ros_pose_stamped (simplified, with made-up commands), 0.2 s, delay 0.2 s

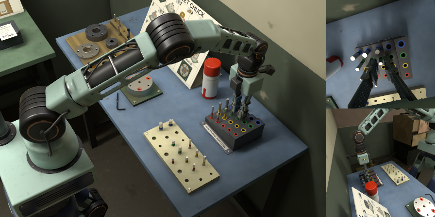R 649 -56 74, 1 1 -100, 0 -100 -1, 19. Base. Camera -52 -704 1080, 35 58 -74, 85 -52 -1
pose: {position: {x: 0.6487, y: -0.0560, z: 0.0741}, orientation: {x: -1.000, y: 0.000, z: -0.004, w: 0.006}}
gripper: {position: 0.0191}
base: {forward: 0.0000, left: 0.0000, turn_left: 0.000}

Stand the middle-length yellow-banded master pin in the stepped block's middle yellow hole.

pose: {position: {x: 0.6486, y: -0.0561, z: 0.0879}, orientation: {x: -1.000, y: 0.000, z: -0.005, w: 0.006}}
gripper: {position: 0.0221}
base: {forward: -0.0001, left: 0.0000, turn_left: 0.000}
